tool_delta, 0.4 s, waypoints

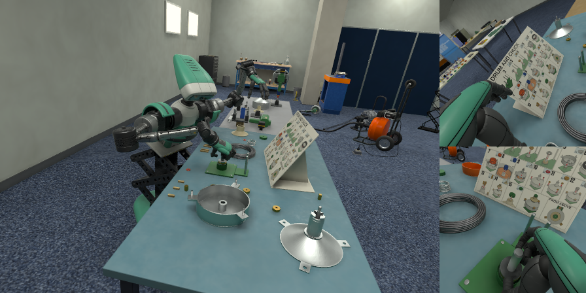R 59 532 1188, -2 92 40, 100 -1 6, 31, tips 16 15 108, 16 79 108, 6 43 74, -10 40 66, -21 39 60. L 246 287 1568, 3 98 -17, -68 14 72, 96, tips 15 12 123, 21 -106 124, 4 -106 125, -13 -107 122, -28 -104 102. Base. Camera 598, 3 37 93, 100 -8 0

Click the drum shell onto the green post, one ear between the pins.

R528501436500500500500t500501501i500500500m500500500r500500500l500500500 B500500500
